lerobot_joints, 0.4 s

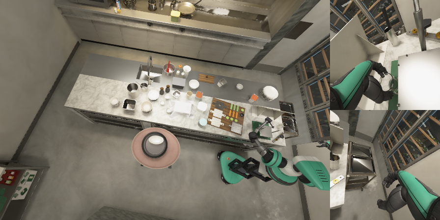R joints 80 78 -60 115 65 -89 56, 461 -361 355, -1 0 -100, 92 -39 -1, 43, tips 15 18 124, 24 76 125, 6 76 125, -10 41 66, -21 39 60. L joints 48 27 -45 71 60 -61 -19, 595 128 99, 0 0 -100, -73 68 1, 47, tips 15 -15 125, 24 -77 125, 7 -76 126, -11 -43 56, -22 -42 51. Torso joints 448. Base. Camera -588 1243 1925, 35 12 -93, 45 -89 5
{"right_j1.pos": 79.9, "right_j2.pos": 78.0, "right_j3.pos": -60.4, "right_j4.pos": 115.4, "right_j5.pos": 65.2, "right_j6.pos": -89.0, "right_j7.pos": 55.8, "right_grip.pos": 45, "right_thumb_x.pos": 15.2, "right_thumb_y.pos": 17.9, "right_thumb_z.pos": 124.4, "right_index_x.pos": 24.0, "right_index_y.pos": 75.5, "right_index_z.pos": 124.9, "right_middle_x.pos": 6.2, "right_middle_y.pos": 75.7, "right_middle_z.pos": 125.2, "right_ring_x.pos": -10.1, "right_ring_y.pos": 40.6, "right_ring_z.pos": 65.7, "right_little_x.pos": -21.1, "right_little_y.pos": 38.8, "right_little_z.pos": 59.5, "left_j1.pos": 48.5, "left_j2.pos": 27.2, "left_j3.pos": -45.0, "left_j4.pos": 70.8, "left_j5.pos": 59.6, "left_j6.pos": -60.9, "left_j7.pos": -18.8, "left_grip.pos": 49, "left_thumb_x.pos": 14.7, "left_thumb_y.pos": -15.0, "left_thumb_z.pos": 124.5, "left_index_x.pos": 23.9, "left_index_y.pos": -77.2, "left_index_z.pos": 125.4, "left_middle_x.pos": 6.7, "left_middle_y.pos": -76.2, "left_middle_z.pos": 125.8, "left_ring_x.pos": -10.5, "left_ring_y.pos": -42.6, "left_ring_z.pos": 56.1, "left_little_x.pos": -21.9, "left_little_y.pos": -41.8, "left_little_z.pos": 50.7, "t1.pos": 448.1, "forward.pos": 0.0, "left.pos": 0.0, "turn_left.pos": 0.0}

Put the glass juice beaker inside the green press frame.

{"right_j1.pos": 79.9, "right_j2.pos": 78.0, "right_j3.pos": -60.4, "right_j4.pos": 115.4, "right_j5.pos": 65.2, "right_j6.pos": -89.0, "right_j7.pos": 55.8, "right_grip.pos": 45, "right_thumb_x.pos": 15.3, "right_thumb_y.pos": 17.7, "right_thumb_z.pos": 124.9, "right_index_x.pos": 24.0, "right_index_y.pos": 75.4, "right_index_z.pos": 124.9, "right_middle_x.pos": 6.2, "right_middle_y.pos": 75.9, "right_middle_z.pos": 125.2, "right_ring_x.pos": -10.2, "right_ring_y.pos": 40.3, "right_ring_z.pos": 65.2, "right_little_x.pos": -20.8, "right_little_y.pos": 38.7, "right_little_z.pos": 59.6, "left_j1.pos": 47.5, "left_j2.pos": 26.8, "left_j3.pos": -45.2, "left_j4.pos": 69.8, "left_j5.pos": 59.3, "left_j6.pos": -59.3, "left_j7.pos": -19.6, "left_grip.pos": 33, "left_thumb_x.pos": 16.2, "left_thumb_y.pos": -33.1, "left_thumb_z.pos": 122.1, "left_index_x.pos": 22.9, "left_index_y.pos": -69.0, "left_index_z.pos": 124.4, "left_middle_x.pos": 6.3, "left_middle_y.pos": -65.7, "left_middle_z.pos": 123.1, "left_ring_x.pos": -9.9, "left_ring_y.pos": -42.1, "left_ring_z.pos": 56.0, "left_little_x.pos": -21.5, "left_little_y.pos": -41.8, "left_little_z.pos": 50.6, "t1.pos": 448.1, "forward.pos": 0.0, "left.pos": -0.1, "turn_left.pos": 0.0}
